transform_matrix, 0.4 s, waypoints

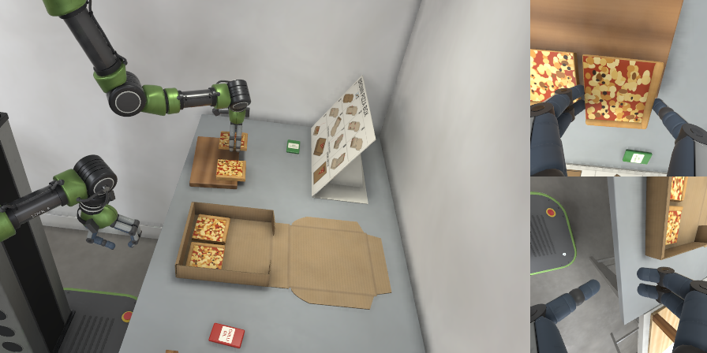R 268 -60 916, 46 0 -89, 89 1 46, 45, tips 0 -32 130, 12 31 131, -12 31 131. L 496 500 892, 0 0 -100, -6 100 0, 91, tips 0 55 145, 12 -53 146, -12 -53 146. Base. Camera 599 -809 1828, 1 77 -64, 99 6 9
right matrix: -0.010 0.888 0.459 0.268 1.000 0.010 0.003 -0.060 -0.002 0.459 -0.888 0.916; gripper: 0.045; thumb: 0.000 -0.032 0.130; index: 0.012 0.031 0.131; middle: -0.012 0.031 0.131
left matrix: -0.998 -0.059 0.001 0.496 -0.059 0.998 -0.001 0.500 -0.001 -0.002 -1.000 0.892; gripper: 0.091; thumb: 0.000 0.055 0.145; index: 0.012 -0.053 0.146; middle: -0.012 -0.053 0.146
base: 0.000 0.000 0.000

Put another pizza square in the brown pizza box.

right matrix: -0.010 0.888 0.459 0.268 1.000 0.010 0.004 -0.060 -0.001 0.459 -0.888 0.916; gripper: 0.046
left matrix: -0.943 0.332 0.000 0.519 0.332 0.943 -0.001 0.401 0.000 -0.001 -1.000 0.912; gripper: 0.075; thumb: 0.000 0.049 0.146; index: 0.012 -0.050 0.147; middle: -0.012 -0.048 0.147
